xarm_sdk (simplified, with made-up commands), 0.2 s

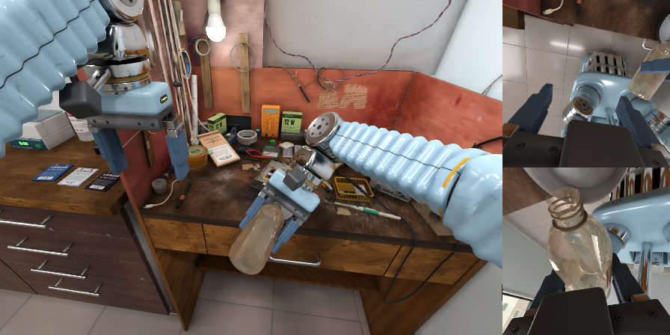R 343 32 58, -41 52 -75, -31 -85 -42, 63. L 321 207 213, 0 0 -100, 0 -100 0, 94. Camera 59 12 408, 82 11 -57, 14 -99 0
right.set_servo_cartesian([343.1, 32.4, 57.6, -150.9, 30.9, -4.2])
right.set_gripper_position(572)
left.set_servo_cartesian([321.2, 207.3, 213.1, 180.0, 0.1, 0.0])
left.set_gripper_position(850)

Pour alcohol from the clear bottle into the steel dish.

right.set_servo_cartesian([343.1, 32.6, 60.1, -150.7, 32.5, -4.1])
right.set_gripper_position(525)
left.set_servo_cartesian([321.1, 207.3, 213.1, 180.0, 0.0, 0.0])
